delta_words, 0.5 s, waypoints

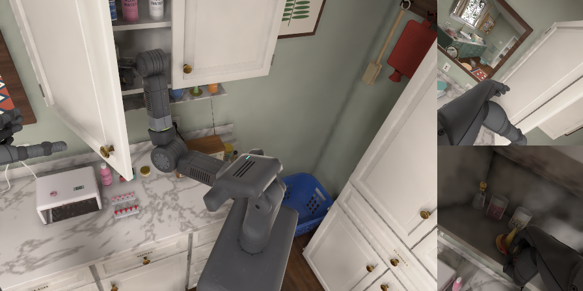R -263 628 898, -31 94 11, -47 -25 85, 0, tips 18 35 106, 19 54 109, 7 45 64, -10 43 57, -22 41 52. L -269 381 390, 55 17 82, 83 2 -56, 96, tips 15 12 123, 21 -106 124, 4 -106 125, -13 -107 122, -28 -104 102. Camera 1154, 7 70 71, 99 -10 0

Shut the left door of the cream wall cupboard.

R right 0 tipaway 0 open 6t500497500i499507499m500498509r500499505l501499504 L right 0 tipaway 0
